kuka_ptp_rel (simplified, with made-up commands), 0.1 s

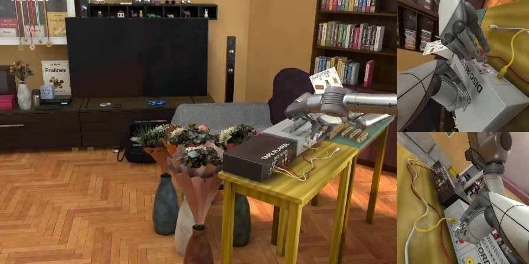R joints 38 62 -63 107 16 -17 37, 673 -203 81, 45 16 -88, 55 73 41, 10, tips 15 32 134, 16 70 136, 7 46 79, -11 44 71. L joints 85 13 -101 44 -42 21 92, 776 -173 113, 57 -6 -82, 11 99 0, 7, tips 16 -34 135, 17 -67 135, 6 -47 80, -11 -44 71. Torso joints 706. Base. Camera 10 1738 795, 54 -77 -33, -82 -58 1

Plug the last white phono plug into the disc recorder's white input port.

R: PTP_REL {A1 -1.68, A2 -0.78, A3 2.30, A4 0.81, A5 -0.56, A6 -3.02, A7 2.48}
R: GRIP(10.1)
L: GRIP(7.1)
